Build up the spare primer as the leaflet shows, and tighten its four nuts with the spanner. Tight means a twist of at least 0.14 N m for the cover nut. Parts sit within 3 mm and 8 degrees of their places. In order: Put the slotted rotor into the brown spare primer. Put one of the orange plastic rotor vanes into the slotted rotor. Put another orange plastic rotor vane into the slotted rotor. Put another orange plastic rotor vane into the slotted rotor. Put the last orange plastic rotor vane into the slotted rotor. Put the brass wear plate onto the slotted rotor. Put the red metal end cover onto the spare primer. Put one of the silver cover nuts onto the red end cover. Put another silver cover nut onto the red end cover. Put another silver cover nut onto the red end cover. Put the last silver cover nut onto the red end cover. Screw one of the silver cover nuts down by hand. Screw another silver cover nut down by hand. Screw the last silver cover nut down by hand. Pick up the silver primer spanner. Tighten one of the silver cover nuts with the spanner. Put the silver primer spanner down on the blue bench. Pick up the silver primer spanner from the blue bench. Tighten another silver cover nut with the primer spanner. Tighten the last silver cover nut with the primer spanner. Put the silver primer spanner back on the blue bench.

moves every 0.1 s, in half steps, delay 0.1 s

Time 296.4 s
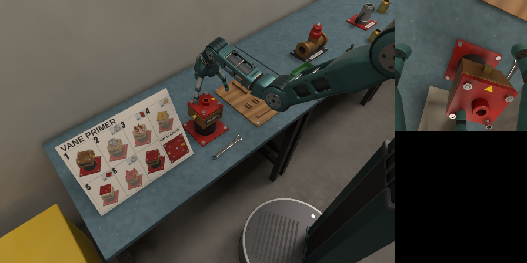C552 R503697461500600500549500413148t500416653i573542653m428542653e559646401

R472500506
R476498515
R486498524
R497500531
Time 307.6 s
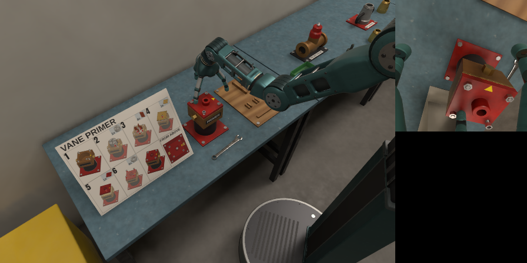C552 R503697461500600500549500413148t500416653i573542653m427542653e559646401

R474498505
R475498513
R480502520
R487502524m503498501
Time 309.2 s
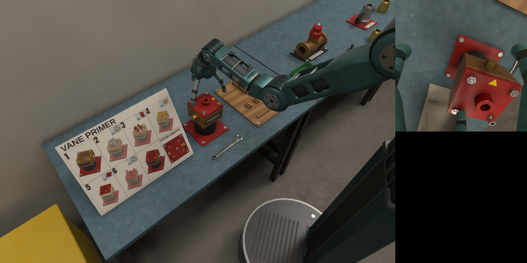C552 R500697460500600500550500413148t500416653i573542653m425543652e557644401

R479500518
R486502524m503498501
R500500530
R514498531
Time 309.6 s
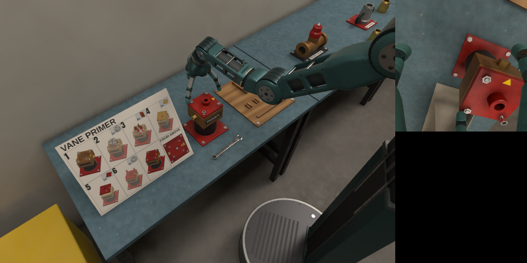C552 R496697465500600500549500413148t500416653i573542653m427542652e554640405

R531500521
R543500506
R541500485m499500500
R528500471
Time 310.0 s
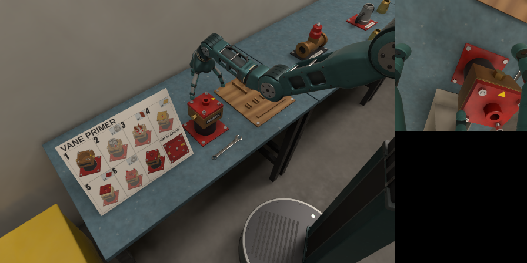C552 R503697468500600500549500413148t500416653i573542653m428542652e559644404

R501500463
R479500465
R469500479
R472502493
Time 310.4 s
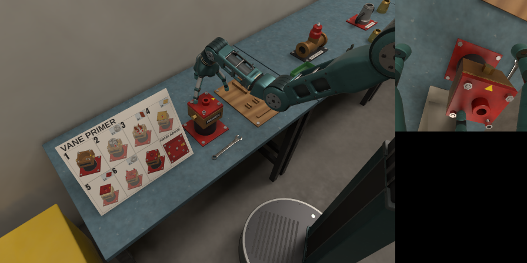C552 R503697461500600500549500413148t500416653i573542653m427542652e559646401

R474500505
R475498513
R482500520
R487502524m503498501
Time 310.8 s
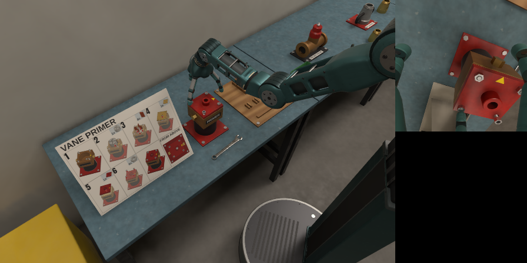C552 R498697462500600500549500413148t500416653i573542653m425543652e555642403

R500500530m503498501
R514498531m501499501
R531500521
R543500506
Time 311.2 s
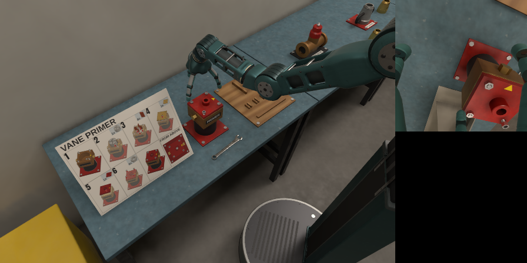C552 R500697468500600500549500413148t500416653i573542653m427542653e555640407

R539500485
R528500473
R515500477
hold
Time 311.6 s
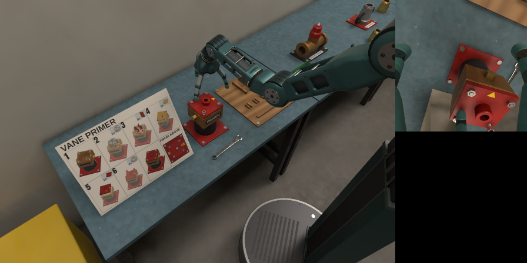C552 R506697465500600500549500413148t500416653i573542653m427542653e561646402

hold
hold
hold
hold
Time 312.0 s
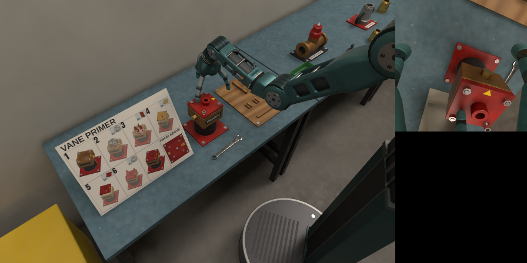C552 R506697464500600500549500413148t500416653i573542653m427542653e561646402

R500494500m500500499
R500488500
R500474500500504500500
R502464495500510500500
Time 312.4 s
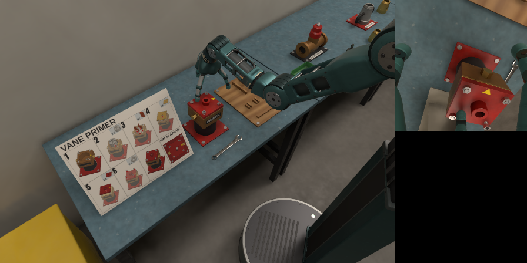C552 R506695464500600500549500413148t500416653i573542653m427542652e561646402

R510458481500520500500
R520460467500530500500
R529472451500534500500
R534488441499536498500
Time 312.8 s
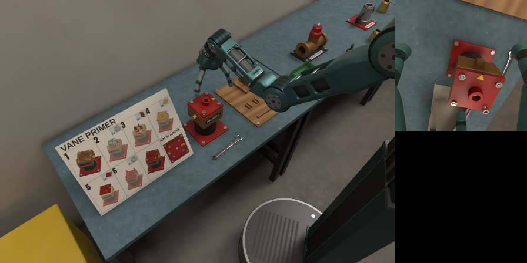C552 R509687460499600500533501406148t500416653i573542653m427542652e562649398

R537496437499536498500
R537498437499536498500
R537500439497538499500
R537500439497538499500
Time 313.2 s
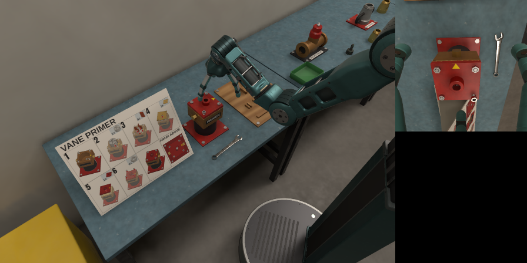C552 R517685446500600501506501400148t500416653i573542653m427542652e566655389

R537500437499536498500
R535502440499536498500
R530518448499534498500
R522532462499530498500
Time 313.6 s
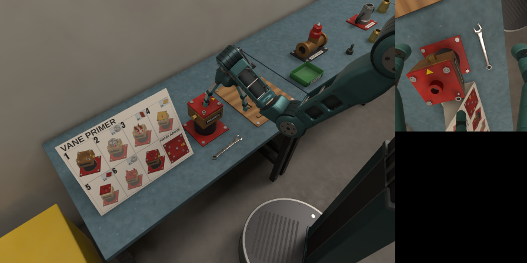C552 R525686433499600501479500402148t500416653i573542653m427542652e571658382

R513534478497522499500
R505530492498514501500
R500518500500506500500
hold
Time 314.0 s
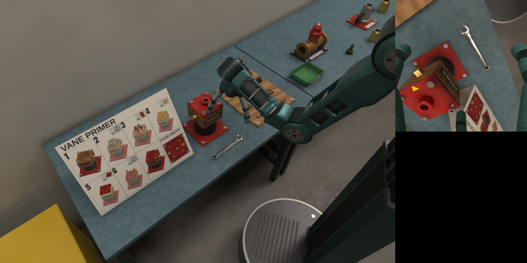C552 R527692429500600500465500407148t500416653i573542653m427542652e573660380

hold
hold
R500510500
R498520501
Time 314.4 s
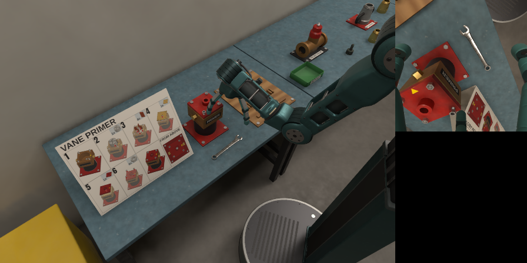C552 R527693429500600500465500406148t500416653i573542653m427542652e573660380

R500522500
R497516499
R483510500
R467502502
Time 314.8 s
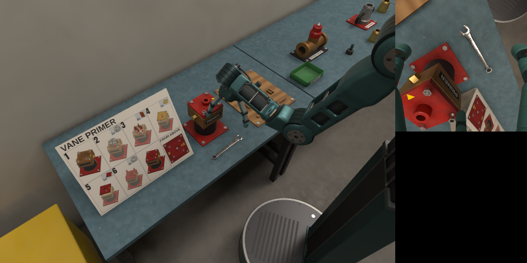C552 R526697429500600500465500407148t500416653i573542653m427542652e573660380

R465500509
R473500519
R486500524
R499498526500502500500m501500501
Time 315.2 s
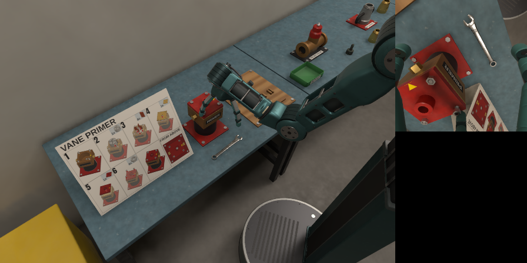C552 R520697432500600500465500406148t500416653i573542653m425543651e568657383

R513498525
R522500520m503498502
R534502507m505497503
R538500493m505497503
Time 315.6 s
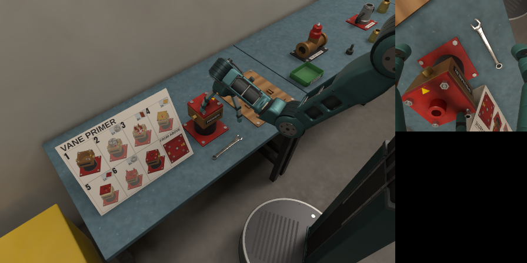C552 R524697436500600500464500407148t500416653i573542653m424544651e570658384

R527500469m506497503
R508500452m503498501
R483500466
R466500489m499500499
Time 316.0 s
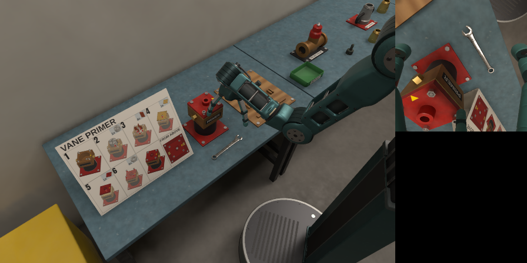C552 R526697429500600500464500407148t500416653i573542653m429541654e573660380

R465500509m498501499
R473500519
R486500524m498501499
R498500530m498501499
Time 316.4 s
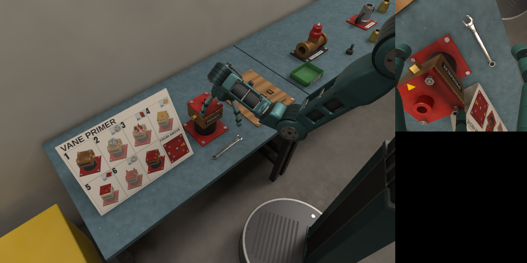C552 R520697432500600500465500406148t500416653i573542653m426543652e568657382

R510500528
R521500522
R536500510m504497502
R541500496m505497503
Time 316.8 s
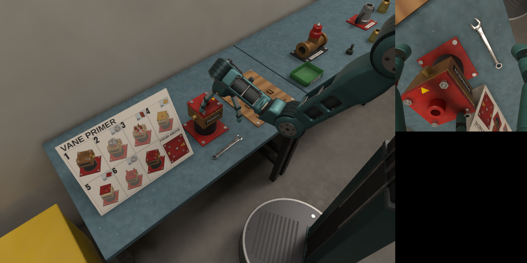C552 R523697436500600500464500407148t500416653i573542653m423544650e570658384

R529500470m506497503
R507500450
R482500464m501499501
R466500489m499500500
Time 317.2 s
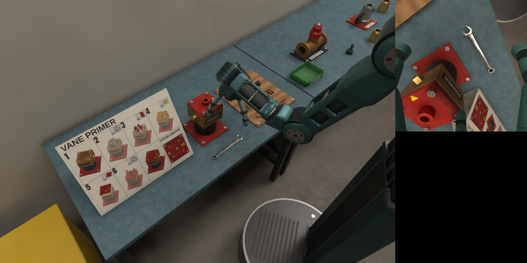C552 R526697429500600500464500407148t500416653i573542653m428541653e573660380

R466500511m499501499
R473500520
R487500524
R500500528
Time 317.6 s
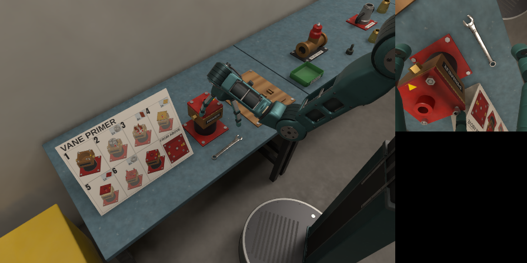C552 R520697432500600500465500406148t500416653i573542653m425543652e568657383

R512500526
R521500522m504498502
R536500510
R541500496m506497503
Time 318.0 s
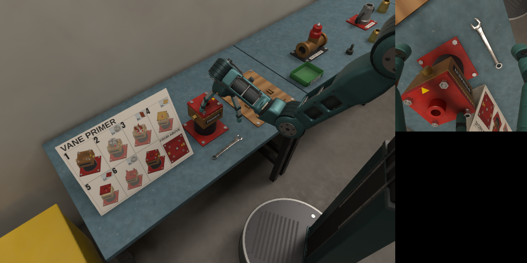C552 R523697437500600500464500407148t500416653i573542653m424544651e570658384

R529500470m506497503
R508500452m502499501
R482500464
R464500490m499501499
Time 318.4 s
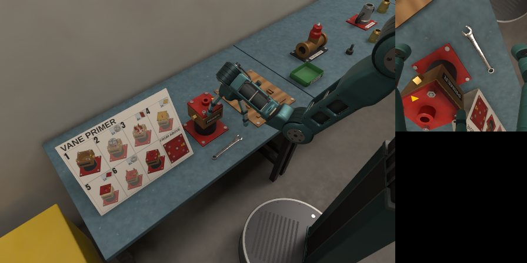C552 R526697429500600500464500407148t500416653i573542653m429541653e573660380

R463500509
R473500520
R488500526m498501499
R498500529m498501500
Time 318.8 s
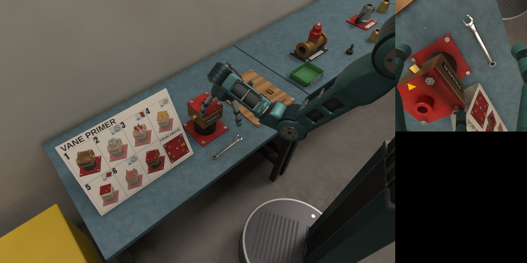C552 R520697432500600500465500406148t500416653i573542653m425543651e568657383

R510500526
R523500521m503498502
R536500510
R540500494m506497502
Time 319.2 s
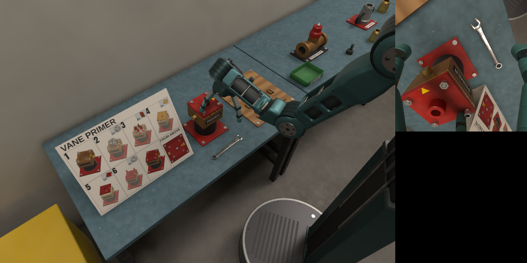C552 R523697437500600500464500407148t500416653i573542653m423545651e570658384

R529500468
R506500453m502499501
R481500466
R464500490m499501500
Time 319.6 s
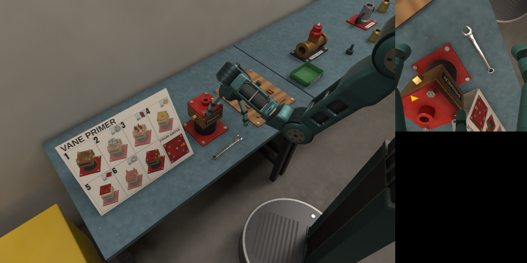C552 R526697429500600500464500407148t500416653i573542653m428542653e573660380

R465500509
R473500520
R488500526
R501500525
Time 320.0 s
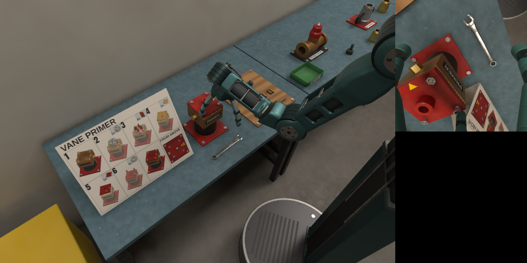C552 R520697433500600500465500406148t500416653i573542653m424544652e568657383

R511500524
R520500520m504498501
R533500509m505497502
R540500494m506497502
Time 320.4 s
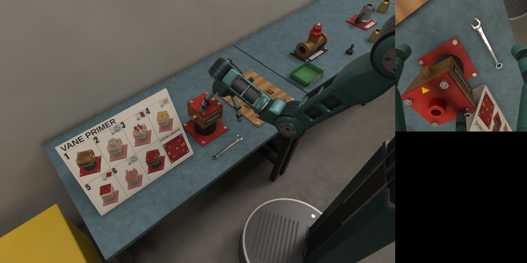C552 R523697436500600500464500407148t500416653i573542653m425543652e570658384

R529500470m505497502
R511500453m502499501
R500500466m499500500
R497502486
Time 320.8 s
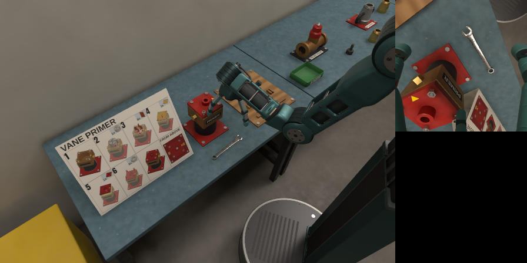C552 R527697429500600500464500407148t500416653i573542653m429541653e574660380

hold
hold
hold
R502498499
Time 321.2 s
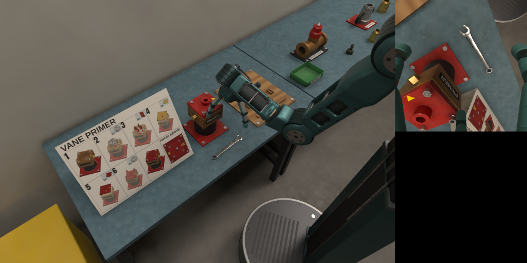C552 R527697429500600500464500407148t500416653i573542653m428542653e574660379

R491498499
R475498501
R466500506
R469500514
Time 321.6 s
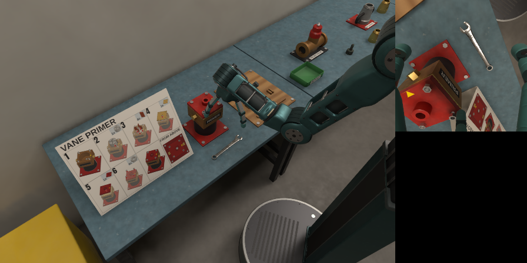C552 R523697430500600500464500407148t500416653i573542653m428542653e570659381

R480500520
R491500529m498501499
R505500530m499500500
R516500526m502499501
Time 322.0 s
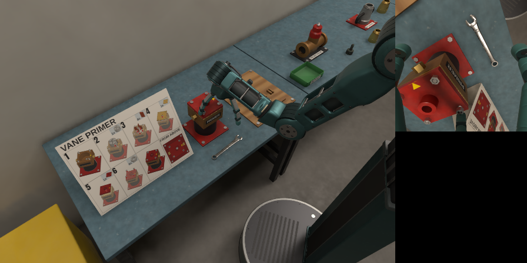C552 R520697434500600500465500406148t500416653i573542653m423544651e568657383

R530500517m504498502
R541500502m506497503
R535500481m506497502
R516500458
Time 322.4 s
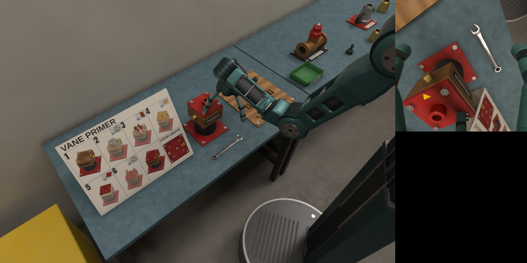C552 R527697435500600500464500407148t500416653i573542653m427542653e572659382

R493500458m501500500
R471500479
R465500502
R469500515m499501500
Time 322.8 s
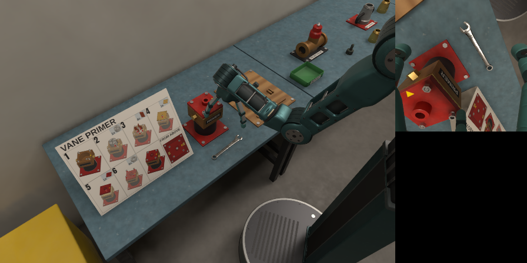C552 R523697430500600500464500407148t500416653i573542653m428542653e570659381

R480500522
R491500529m498501499
R504500528
R516500526
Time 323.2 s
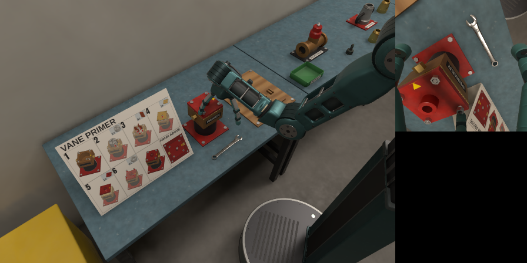C552 R520697434500600500465500406148t500416653i573542653m423544651e568657383

R528500518
R542500504m506497503
R538500482m506497503
R518500457
